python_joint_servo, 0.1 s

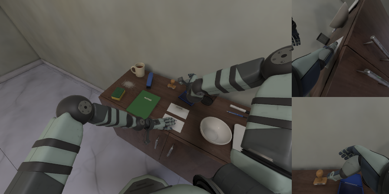R joints 136 37 12 116 35 58 53, 586 -380 949, 81 11 -58, 32 -91 28, 66, tips 13 0 105, 18 78 105, 3 79 105, -11 79 102. L joints 100 -13 32 89 -19 8 -69, 398 -187 748, 3 -26 -97, -12 96 -26, 25, tips 47 -87 62, 22 -120 81, 3 -129 85, -15 -121 82. Torso joints 666. Camera 130 -21 1396, 63 -16 -76, -24 -97 0
right.servo_j([2.377, 0.638, 0.206, 2.019, 0.609, 1.004, 0.920])
right.gripper.move(0.066)
right.move_thumb(0.013, 0.000, 0.105)
right.move_index(0.018, 0.078, 0.105)
right.move_middle(0.003, 0.079, 0.105)
right.move_ring(-0.011, 0.079, 0.102)
left.servo_j([1.747, -0.225, 0.564, 1.545, -0.326, 0.138, -1.210])
left.gripper.move(0.025)
left.move_thumb(0.047, -0.087, 0.062)
left.move_index(0.022, -0.120, 0.081)
left.move_middle(0.003, -0.129, 0.085)
left.move_ring(-0.015, -0.121, 0.082)
torso.move(0.666)

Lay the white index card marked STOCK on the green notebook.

right.servo_j([2.377, 0.638, 0.204, 2.018, 0.606, 1.003, 0.919])
right.gripper.move(0.065)
right.move_thumb(0.012, 0.000, 0.105)
right.move_ring(-0.010, 0.079, 0.102)
left.servo_j([1.728, -0.229, 0.555, 1.536, -0.333, 0.144, -1.219])
left.gripper.move(0.024)
left.move_thumb(0.046, -0.087, 0.062)
left.move_index(0.022, -0.120, 0.082)
left.move_middle(0.003, -0.127, 0.086)
left.move_ring(-0.014, -0.121, 0.082)
